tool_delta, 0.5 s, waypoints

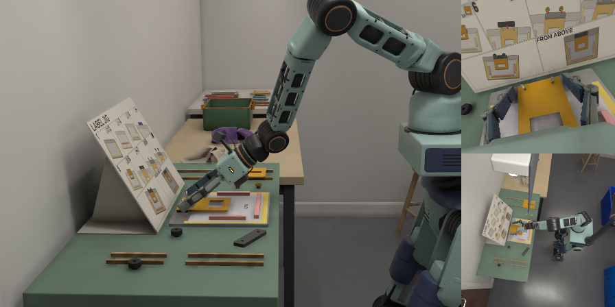R -124 486 1565, -80 60 7, 8 0 100, 113. Base. Camera 514, 0 23 97, 100 2 0

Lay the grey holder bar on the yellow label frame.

R504500494500500500506
